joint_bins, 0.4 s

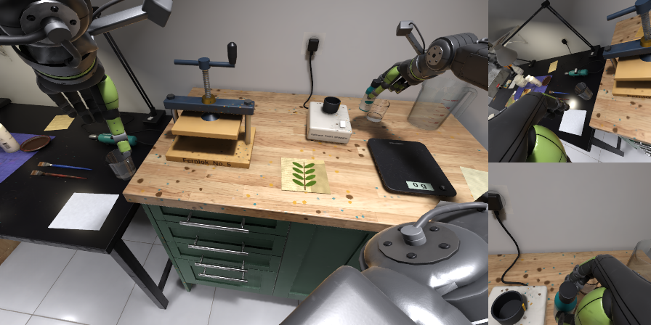R joints 47 109 -55 75 97 -40 54, 370 -751 148, 48 17 -86, 34 -94 0, 26, tips 14 25 124, 24 65 126, 6 66 125, -10 42 56, -22 42 51. L joints 126 7 -95 92 -91 85 -96, 456 -67 254, 0 0 -100, -100 0 0, 96, tips 15 12 123, 21 -106 124, 4 -106 125, -13 -107 122, -28 -104 102. Torso joints 408. Camera 86 -53 471, 58 -43 -69, -60 -80 0

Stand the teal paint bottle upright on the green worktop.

130 124 86 128 140 168 123 30 128 128 128 128 128 128 128 128 128 128 128 128 128 128 128 128 128 128 129 128 128 128 255 128 128 128 128 128 128 128 128 128 128 128 128 128 128 128 128
